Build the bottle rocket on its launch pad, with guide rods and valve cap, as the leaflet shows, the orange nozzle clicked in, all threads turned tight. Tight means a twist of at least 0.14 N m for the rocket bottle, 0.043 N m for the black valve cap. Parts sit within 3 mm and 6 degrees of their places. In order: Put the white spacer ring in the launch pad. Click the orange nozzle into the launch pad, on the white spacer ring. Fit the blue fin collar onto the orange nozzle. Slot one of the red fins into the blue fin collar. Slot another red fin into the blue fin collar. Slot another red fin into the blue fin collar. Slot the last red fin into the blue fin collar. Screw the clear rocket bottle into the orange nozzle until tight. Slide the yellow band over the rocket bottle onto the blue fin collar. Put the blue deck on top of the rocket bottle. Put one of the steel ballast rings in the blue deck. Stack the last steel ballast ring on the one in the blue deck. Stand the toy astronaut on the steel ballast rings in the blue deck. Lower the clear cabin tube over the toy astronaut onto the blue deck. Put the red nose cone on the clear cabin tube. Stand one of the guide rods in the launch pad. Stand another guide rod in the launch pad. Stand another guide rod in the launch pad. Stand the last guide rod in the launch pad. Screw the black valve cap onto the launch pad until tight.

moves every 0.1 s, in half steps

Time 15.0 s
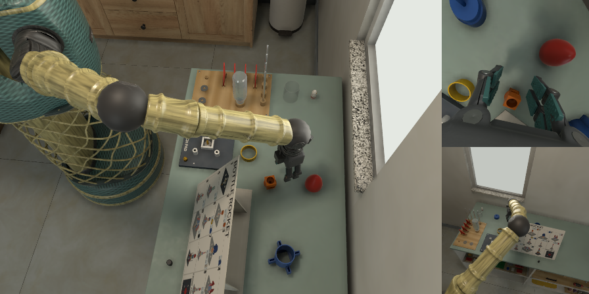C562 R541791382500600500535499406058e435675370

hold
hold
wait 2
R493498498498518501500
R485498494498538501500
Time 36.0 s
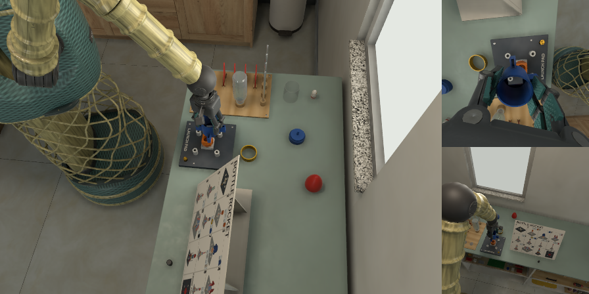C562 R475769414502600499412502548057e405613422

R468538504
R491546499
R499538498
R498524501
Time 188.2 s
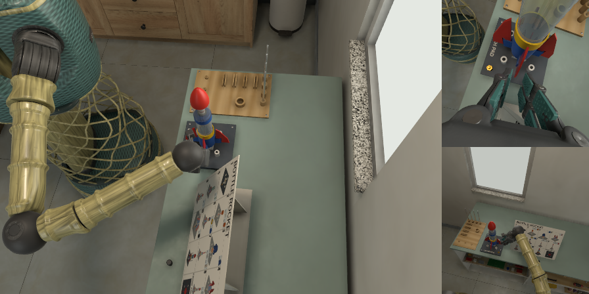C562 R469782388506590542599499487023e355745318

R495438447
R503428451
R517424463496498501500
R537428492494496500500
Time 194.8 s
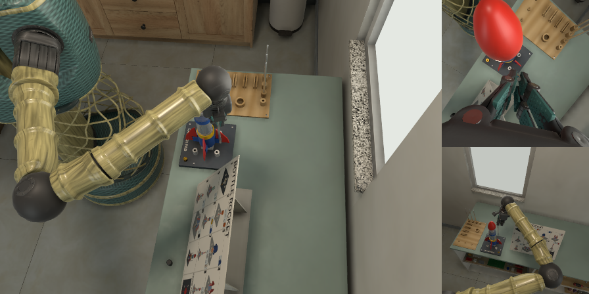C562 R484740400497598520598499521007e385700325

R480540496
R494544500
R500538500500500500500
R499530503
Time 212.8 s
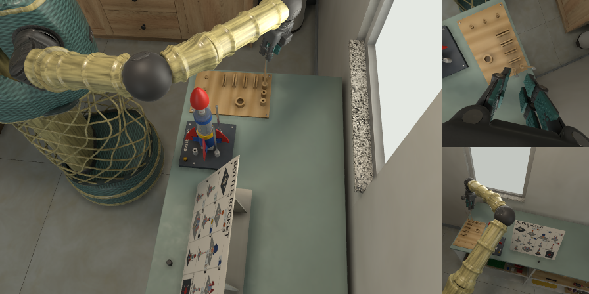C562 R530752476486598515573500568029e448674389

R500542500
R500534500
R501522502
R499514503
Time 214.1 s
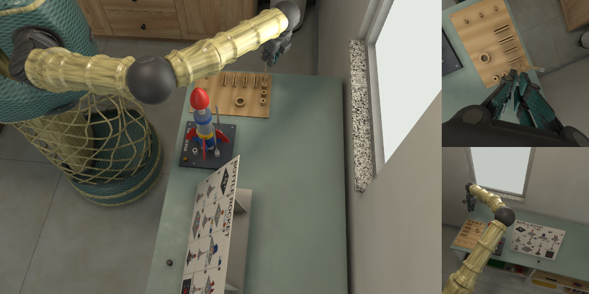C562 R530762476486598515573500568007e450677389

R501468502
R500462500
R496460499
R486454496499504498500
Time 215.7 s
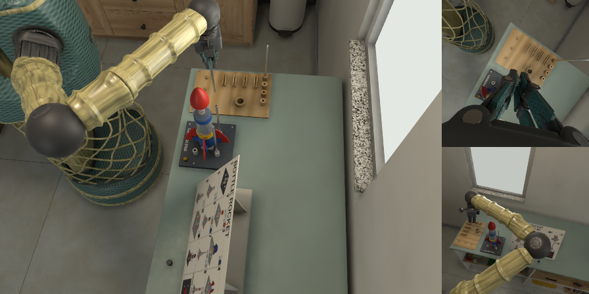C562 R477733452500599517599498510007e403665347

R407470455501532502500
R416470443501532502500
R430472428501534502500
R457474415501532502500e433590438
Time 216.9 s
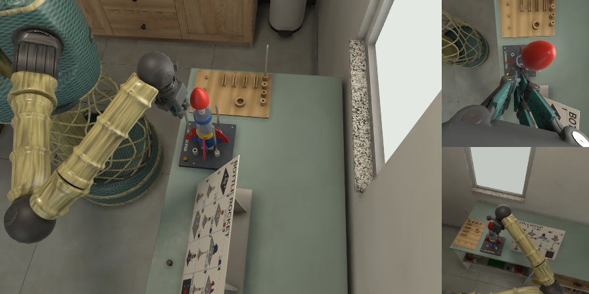C562 R459731403509598519589500455007e370721318

R500586500
R501570502
R499554503
R498544501
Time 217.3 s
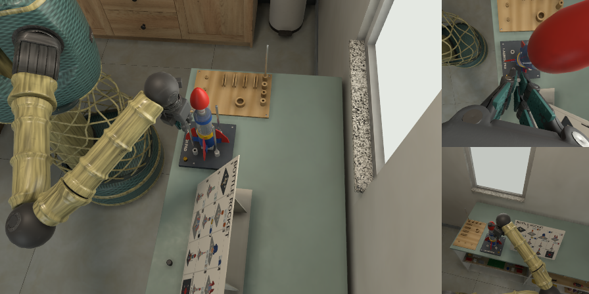C562 R459746402510598518589500455007e366729318

R500534500
R501522502
R499512503
R498506501
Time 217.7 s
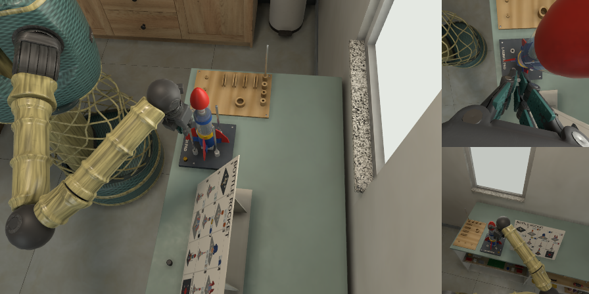C562 R459753402510598518589500454007e365731318

hold
hold
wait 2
R501500502
R501504504498500501500
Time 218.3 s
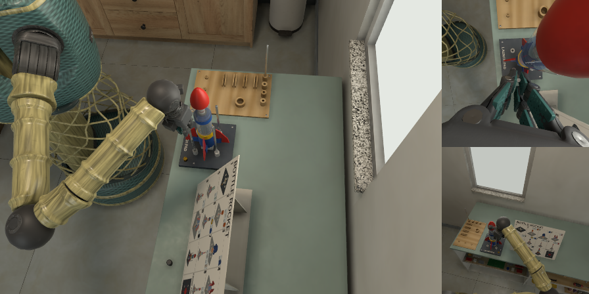C562 R459753402510598518589500455007e365732318

R499508504
R499508504
R499508503
R500510500
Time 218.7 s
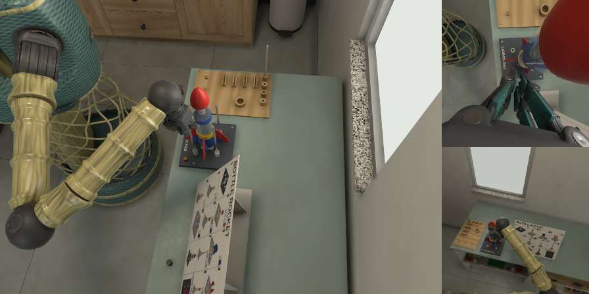C562 R459755403509598518589500455007e365731318

R501510502
R501510502
R499508503
R498508501
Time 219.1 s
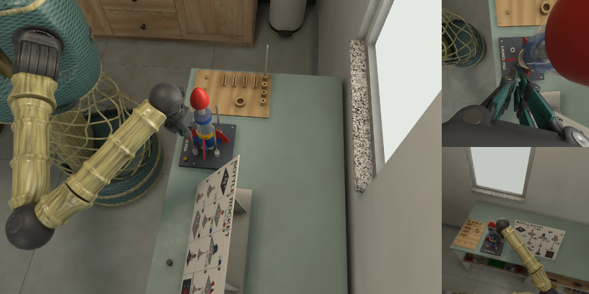C562 R459758403509598518589500455007e364732318

R500508500
R501506502
R501504502500500500510
hold
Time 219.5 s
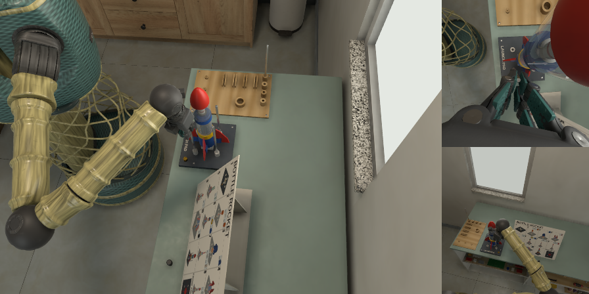C562 R459759403509598518589500455007e364733318

R498500501500500500505
hold
hold
hold
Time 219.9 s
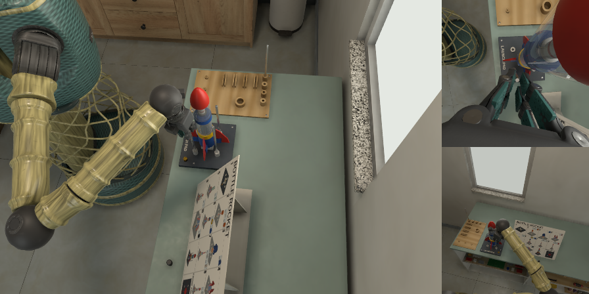C562 R459759403509598518589500455012e364733317

R501498502500500500514
hold
hold
hold
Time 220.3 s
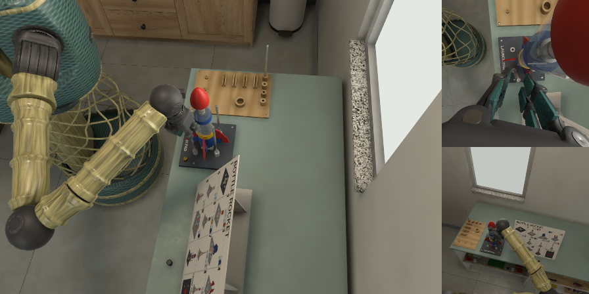C562 R459759403509598518589500455026e364733318

hold
hold
hold
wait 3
R498482501
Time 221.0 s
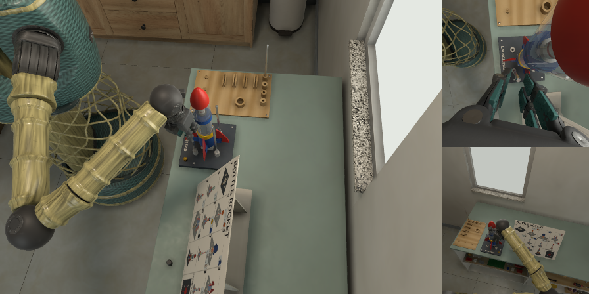C562 R459759403509598518589500455026e364733318

R498462501
R501442502
R501428502
R499414503
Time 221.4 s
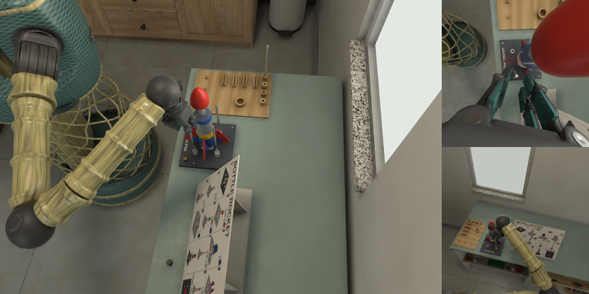C562 R459748403509598518589500455026e366729318

R498400501
R500394500
R501392502
R504394507
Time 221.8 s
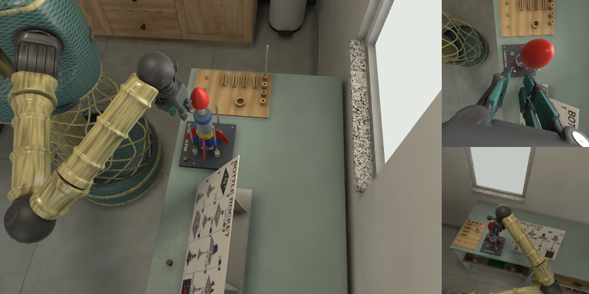C562 R459725403510598518589500454026e371718319

R509400516500504500500
R526418534498508501500
R541444554498512501500
R555482572500516500500e553420533
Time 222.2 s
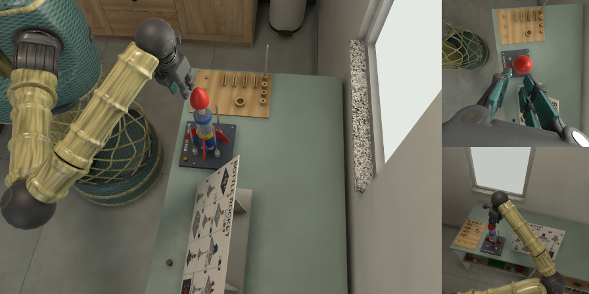C562 R464707409510598517586500450026e379700323

R562512579500520500500e555434534
R565530582500520500500
R562536581499520498500
R563538583501520497500
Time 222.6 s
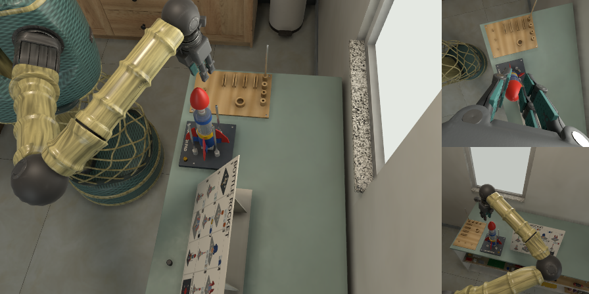C562 R478712427512598514578500438026e392684332

R563538583501518497500
R562538581501518497500e566456554
R562538581501520497500e567462558
R562540581501520497500e567462564
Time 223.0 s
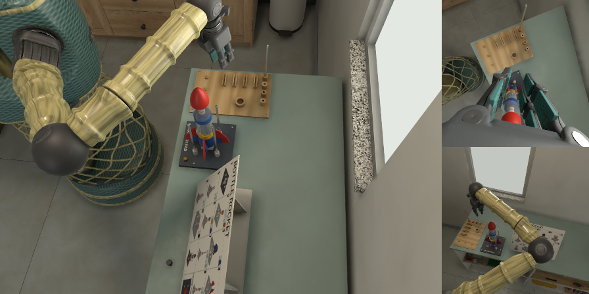C562 R492720445514598512568499427026e407673345

R565538582501520497500e569464568
R563538583501520497500e567470571
R562540581501520497500e567474575
R563540578501520497500e565480576
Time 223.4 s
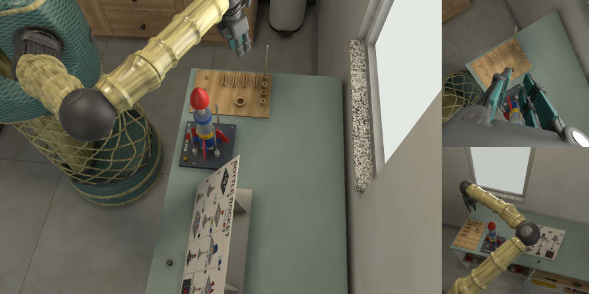C562 R505728462516598510557499418026e422666361

R564538580501518497500e563482578
R562538581501518497500e563488583
R562540579501520497500e560494581
R553546567503516497500e550502568
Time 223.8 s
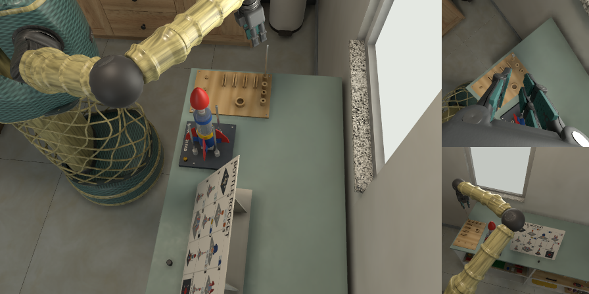C562 R519736480518598508545499410026e436663380

R540550550503512497500e538508551
R521546527501508497500e526514529
R509538510
R502526499
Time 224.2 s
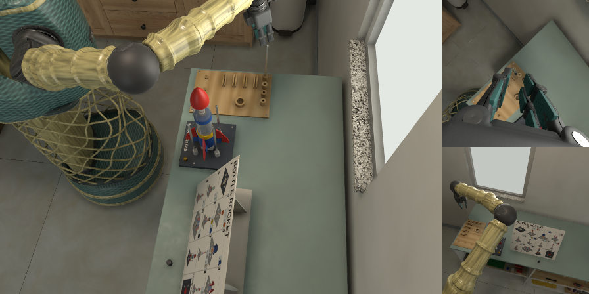C562 R525746487519598508539500408026e442665388

R497514499
R498506501
hold
R500500500
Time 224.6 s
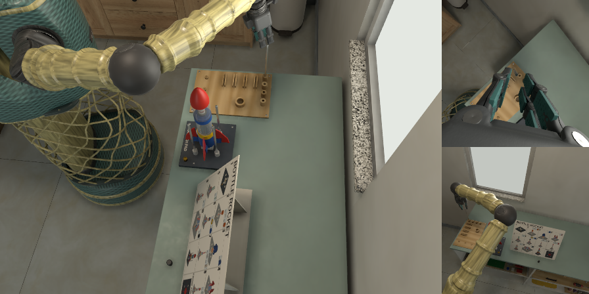C562 R525748487520598508539500408026e443665388

hold
hold
hold
R500512500
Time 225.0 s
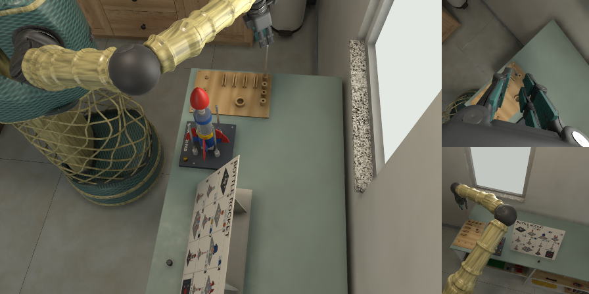C562 R525748487520598508539500408026e443665388

R500526500
R500538500
R500542500e511518501
R500538500e511520501
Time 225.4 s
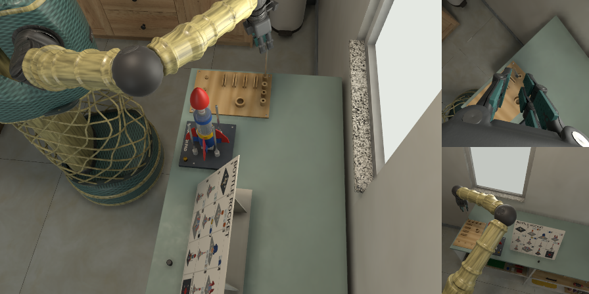C562 R525756487519598508539500408026e444668388

R498534501e509514501
R499524503e508510504
R499514503e503504501
Re501502502
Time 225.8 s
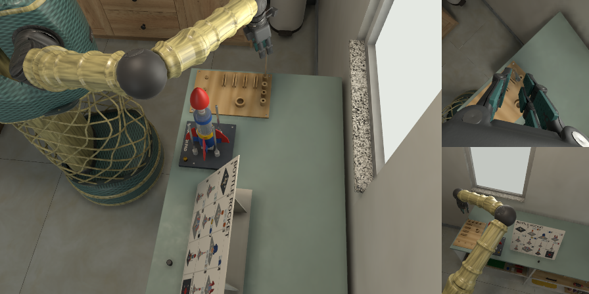C562 R525761487519598508539500408026e446670388

hold
R500498500498500501474
hold
R500500500
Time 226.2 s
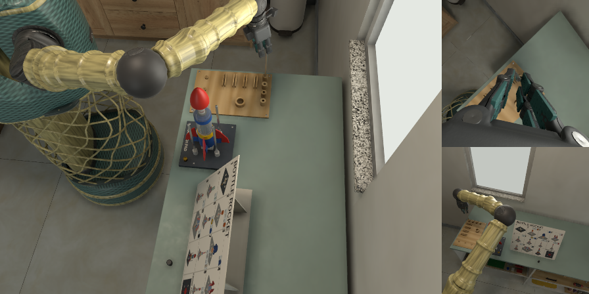C562 R525761487519598508539499408007e446670389

hold
hold
hold
hold
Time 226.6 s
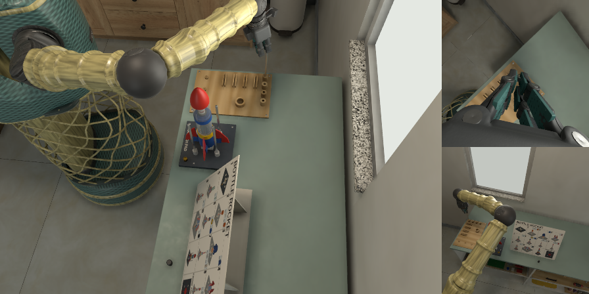C562 R525761487519598508539499408007e446670389

R498486501
R498470501
R498460501e492490494
R497460499
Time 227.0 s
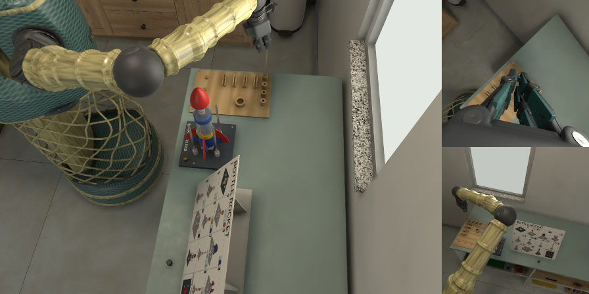C562 R525755487519598508539499408007e444668388

R491458492500504500500
R477456480500510500500
R451462459500518500500e460480454
R430472441501526502500
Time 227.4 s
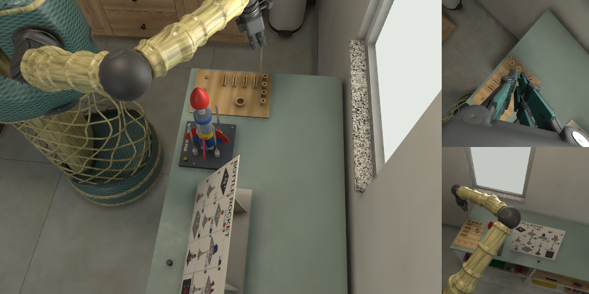C562 R517747480520598506529499404007e438664382

R420480429499530503500
R419482427499530504500e436488433
R418482430499530504500e435496429
R420482429499530503500e434498433
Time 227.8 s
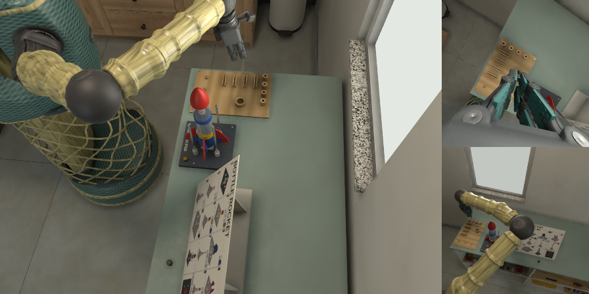C562 R500742464520598502507500400007e424661367

R420482429499532503500e433502436
R420482429499532503500e430510434
R420482429498532501500e426514434
R420482429498530501500e426522436
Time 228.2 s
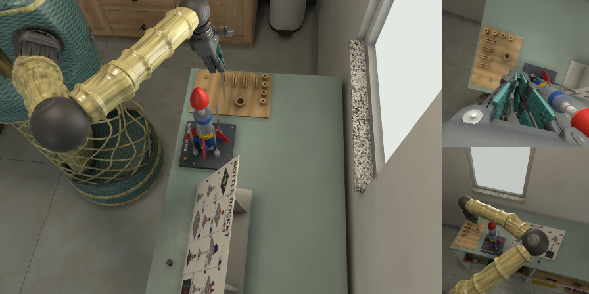C562 R482739448521598497483501401007e408663352

R420484429499530503500e426530436
R420484429498532501500e426540436
R421492433498530501500e437566434
R429502437498528501500e450586438
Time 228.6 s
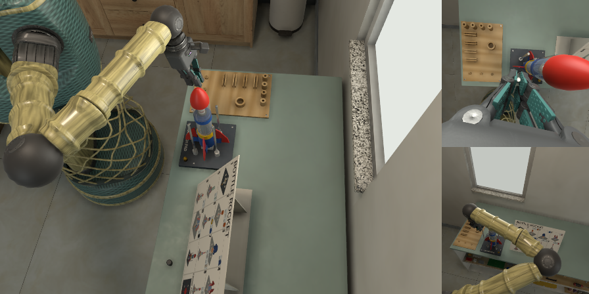C562 R465736433520598493462501407007e392674336

R451526453498520501500e467574456
R471546476498512501500e484548476
R487554492
R496550499
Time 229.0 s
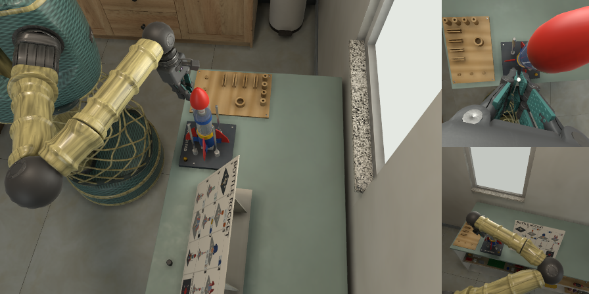C562 R460746428519598490455500411007e387687329

R498542501
R500536500
R501524502
R499512503
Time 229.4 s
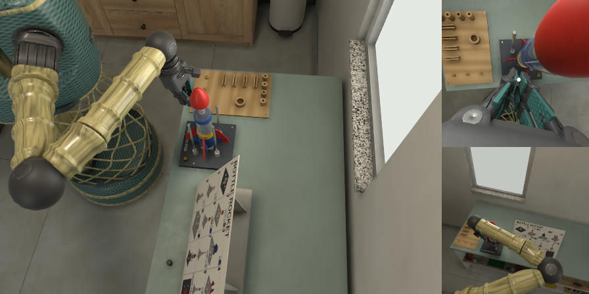C562 R460753428519598490455500411007e388689329

hold
hold
hold
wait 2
R501502502501502502500
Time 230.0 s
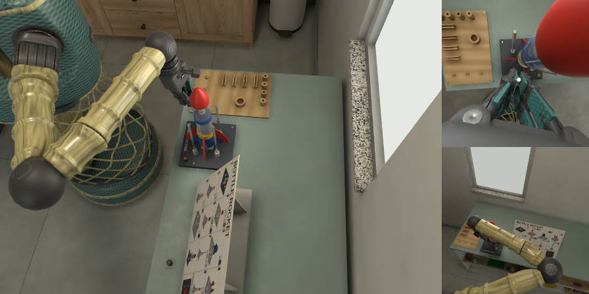C562 R460753428519598491455500411007e388689329

R503506501499500503500
R503508501499500503500
R501510502
R498510501
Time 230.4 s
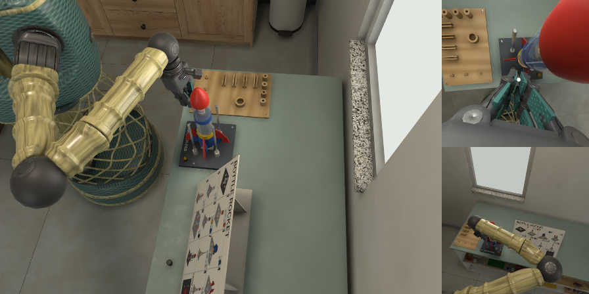C562 R460754428517598490454499411007e389688330

R498510501
R500508500
R500508500
R499510503
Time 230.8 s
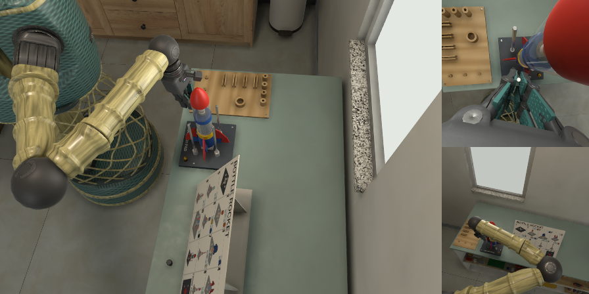C562 R460757428518598490454499411007e389689330

R499510503
R500508500
R500504500
R498502501500500500510
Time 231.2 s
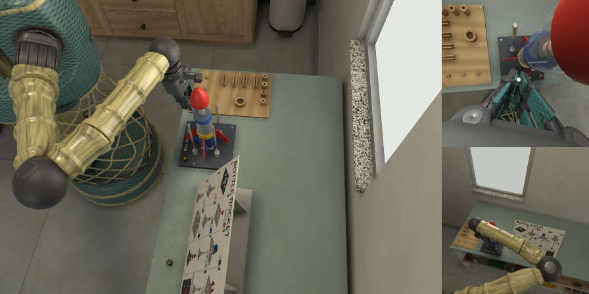C562 R460759428518598490454499411007e390689330

hold
R501500502500500500503
hold
hold
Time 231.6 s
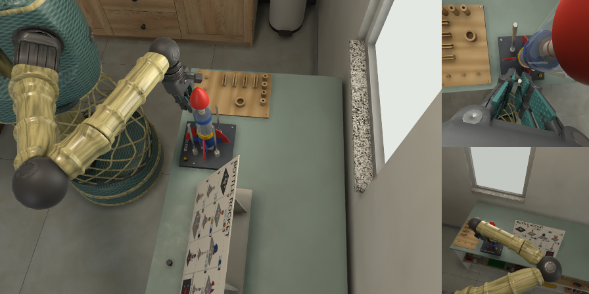C562 R460759428518598490454499411012e390689330

hold
R499498503500500500514
hold
hold
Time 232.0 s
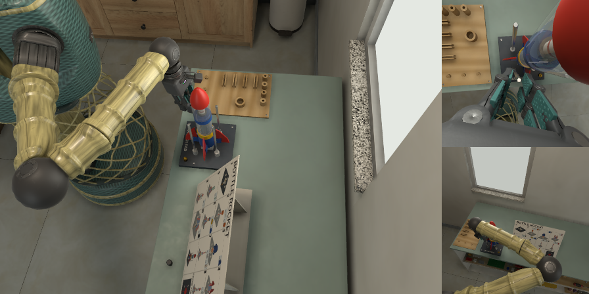C562 R460759428517598490454499411026e390689330

R500500500
hold
hold
hold
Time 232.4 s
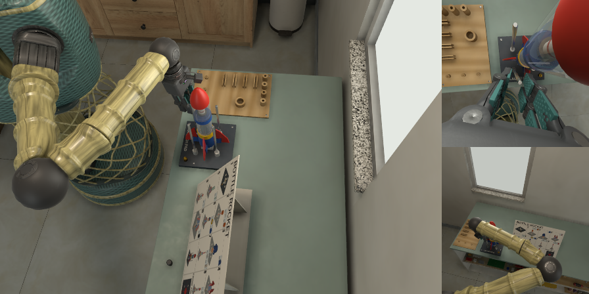C562 R460759428517598490454499411026e390689330

hold
hold
hold
hold
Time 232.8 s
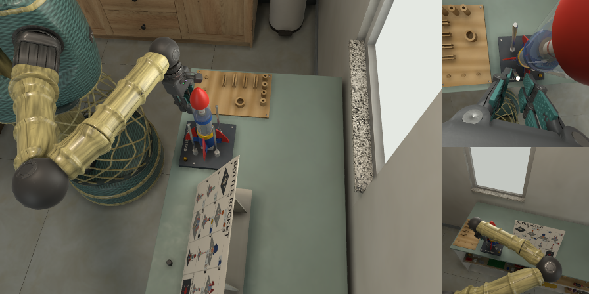C562 R460759428517598490454499411026e390689330

R499482503
R498464501e496498499
R497448499
R491446492500498500512
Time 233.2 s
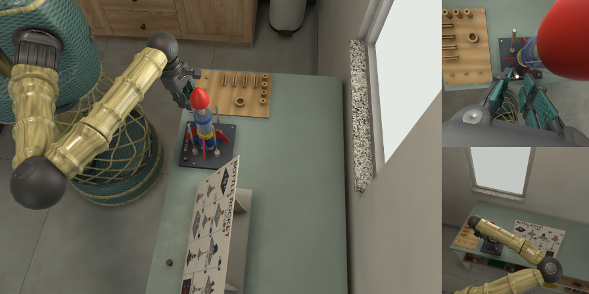C562 R460752428518598490454500411026e388688329

R472468471500492500500
R452498449499488503500
R444516438499486503500
R445522442499486503500
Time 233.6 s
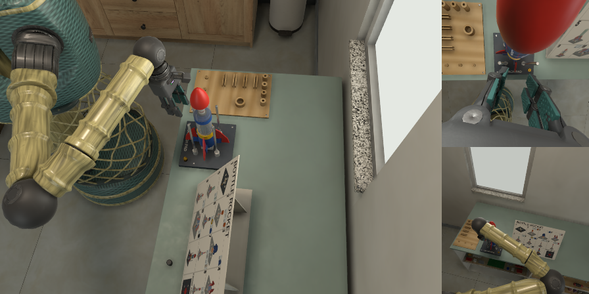C562 R451749418518598492462499408038e377706321

R450524445499486503500
R454526442499486503500e436646485
R456528436499486503500e426626493
R458532421499484503500e410620502
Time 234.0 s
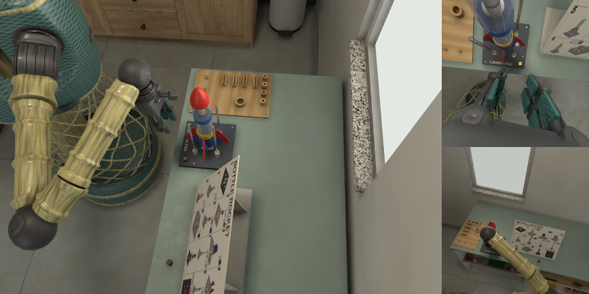C562 R443753407518598494470500404038e362738318

R465534411499482503500e404618510
R478534406497480503500e415606517
R489536403497480503500e423594521
R497536400497480503500e429580521
